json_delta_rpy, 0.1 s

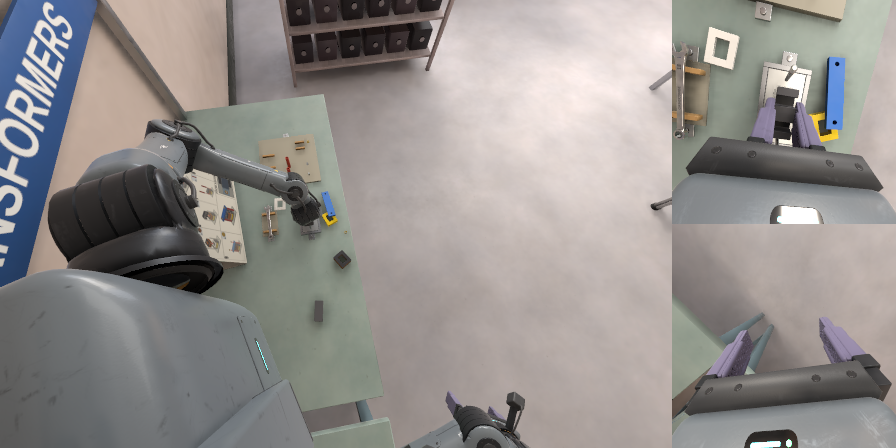R 398 -280 142, 18 15 -97, 68 -73 1, 94. L 276 438 52, 12 38 -92, 95 -32 -1, 26. Base. Head 62 69. Camera 186 49 923, 17 32 -93, 88 -47 0

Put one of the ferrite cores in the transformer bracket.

{"left": {"position": {"x": -0.4, "y": 1.2, "z": -1.5}, "grip": 0.18}}
